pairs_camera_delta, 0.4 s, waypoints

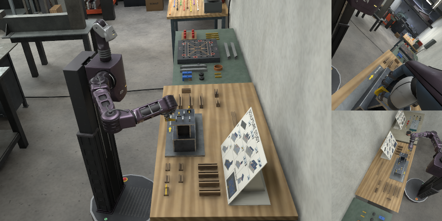R 8 39 1689, 7 75 65, -8 -65 76, 0, tips 13 33 103, 20 46 105, 6 45 105, -8 34 51, -17 32 46. Base. Camera 1246, -7 -83 -56

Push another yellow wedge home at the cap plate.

position x=-9 y=-10 z=+69 rotation rx=+1.2 ry=-12.1 rz=-7.3 thumb thumb_x=+7 thumb_y=+39 thumb_z=-27 index index_x=-6 index_y=-21 index_z=-12 middle middle_x=-3 middle_y=-21 middle_z=-13 ring ring_x=+0 ring_y=+0 ring_z=+1 little little_x=+0 little_y=+0 little_z=+0 | base forward=+0 left=+0 turn_left=+0.0
